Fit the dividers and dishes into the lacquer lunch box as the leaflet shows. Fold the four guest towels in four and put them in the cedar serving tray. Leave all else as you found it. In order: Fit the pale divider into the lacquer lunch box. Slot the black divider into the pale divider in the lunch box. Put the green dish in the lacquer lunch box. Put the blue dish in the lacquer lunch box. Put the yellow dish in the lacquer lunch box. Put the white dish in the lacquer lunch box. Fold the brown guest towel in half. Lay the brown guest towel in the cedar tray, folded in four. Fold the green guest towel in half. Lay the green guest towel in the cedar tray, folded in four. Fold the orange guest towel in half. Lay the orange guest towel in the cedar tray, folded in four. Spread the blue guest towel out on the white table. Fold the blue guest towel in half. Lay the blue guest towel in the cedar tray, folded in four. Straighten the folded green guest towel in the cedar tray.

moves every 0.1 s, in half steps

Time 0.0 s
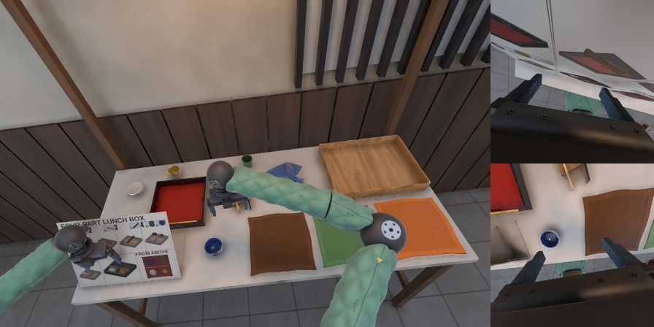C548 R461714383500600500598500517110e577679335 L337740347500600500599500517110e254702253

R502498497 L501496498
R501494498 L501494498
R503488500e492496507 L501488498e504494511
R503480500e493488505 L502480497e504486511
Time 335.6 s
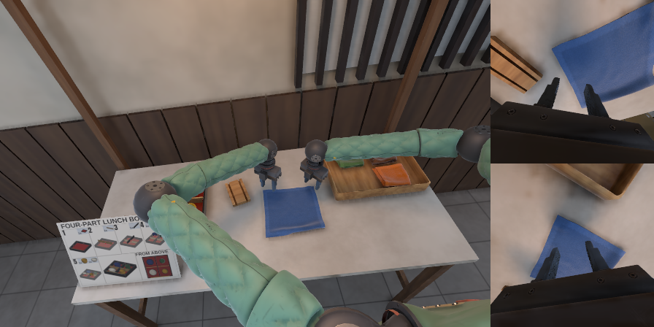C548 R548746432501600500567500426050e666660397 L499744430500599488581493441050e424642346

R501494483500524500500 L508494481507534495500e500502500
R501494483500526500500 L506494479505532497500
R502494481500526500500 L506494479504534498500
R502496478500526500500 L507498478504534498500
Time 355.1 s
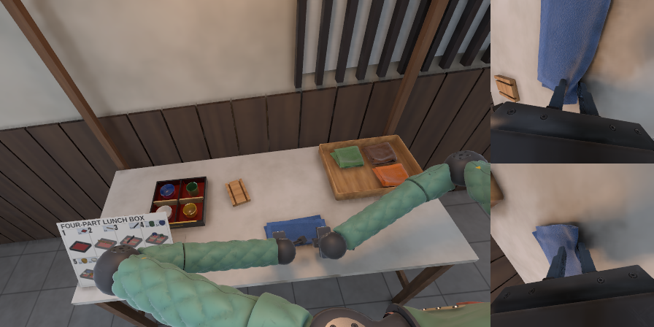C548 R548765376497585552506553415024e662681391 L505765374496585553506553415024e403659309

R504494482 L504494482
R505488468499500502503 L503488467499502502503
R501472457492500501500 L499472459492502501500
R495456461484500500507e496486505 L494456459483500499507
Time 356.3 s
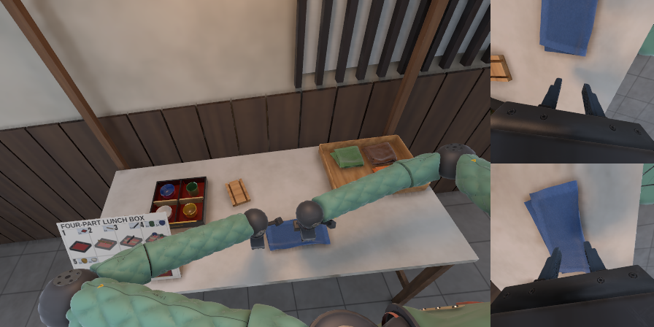C548 R529746375499598518507518402046e652675394 L483743368499598518506518402039e394640287

R443480527484500500500 L433472511484500500500e492484468
R440488524487500500500 L430480511487500500500e494490469
R437492525488500499500 L429484510487500500500e496492476
R437494525490500500505 L426486510487500500500e496494479
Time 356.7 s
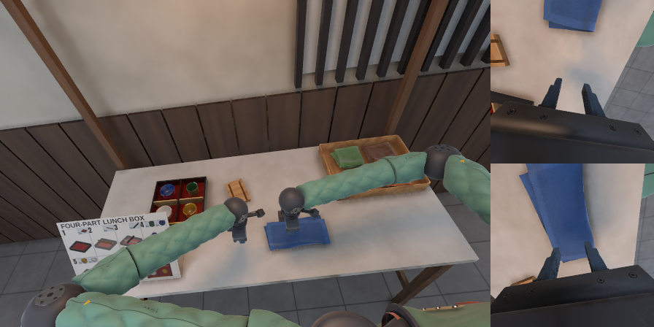C548 R515744381500600508507508401051e642675394 L468740371500600507506507400039e392637279

R436492526490500500500 L426486510490498500500e496492482
R443492524490500500500 L431486510490498500500e498496486
R455494518492500501500 L448488508492500501500e500500497
R471496511 L468492502494500501500e501500506
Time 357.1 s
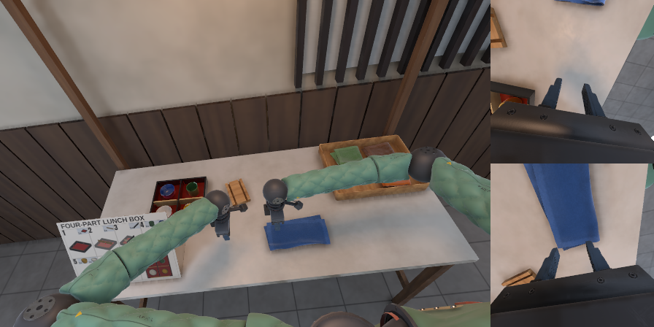C548 R504744386500600501507501400051e631676393 L455738373500600501507501400039e391636273

R486496504499500502500 L484494500
hold
hold
hold
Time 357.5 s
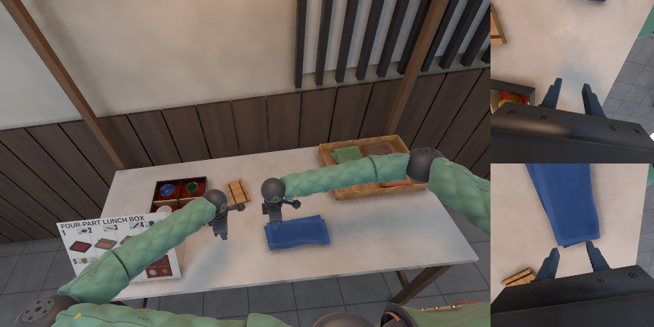C548 R503744387500600500507500400051e629676392 L453737373500600500507500400039e391636273

R500508497
R497522495
R493536489
R491546488
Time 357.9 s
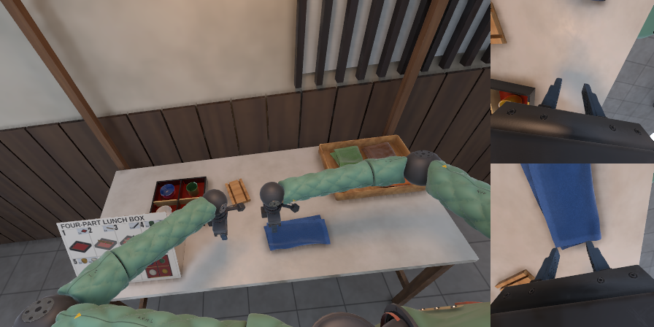C548 R501750385500600500507500400051e628678391 L453738373500600500507500400039e391636273

R490552487
R491554488
R491552488500500500500
R495550491
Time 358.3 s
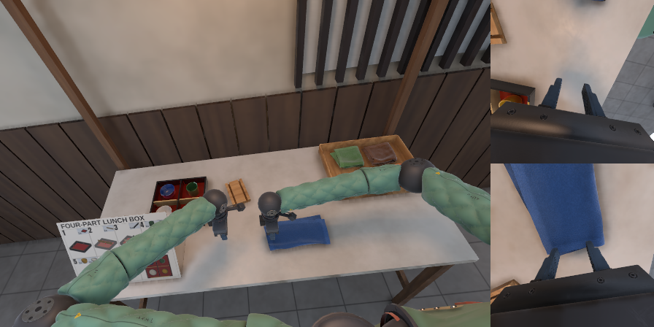C548 R499762383500600500507500400051e624684389 L453738373500600500507500400039e391636273

R498540493
R501524498
R501510498
hold
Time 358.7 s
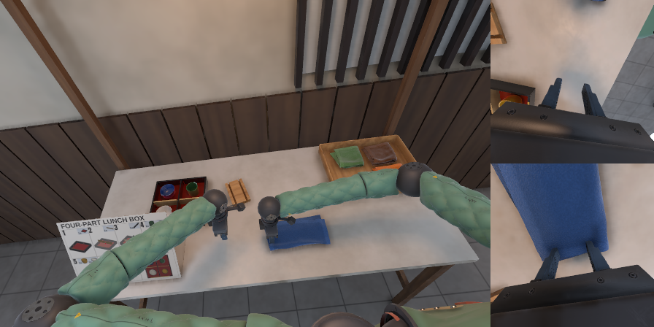C548 R498767383500600500507500400051e623687387 L453738373500600500507500400039e391636273

hold
R502498497
R502500497
R501504498
R503504500
R504504498
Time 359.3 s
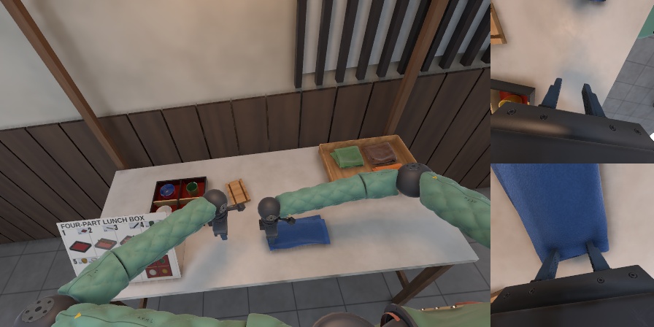C548 R498768383500600500507500400051e623688387 L453738373500600500507500400039e391636273

hold
R501504498
hold
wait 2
R503502500500500500493
